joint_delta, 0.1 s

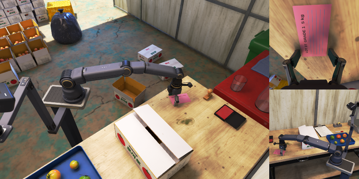R joints -12 76 -8 28 8 75 -11, 715 109 4, 0 0 -100, 33 -94 0, 85. Camera 563 -714 925, -8 69 -72, 99 11 0

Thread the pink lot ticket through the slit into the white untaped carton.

R500502500500500498500490
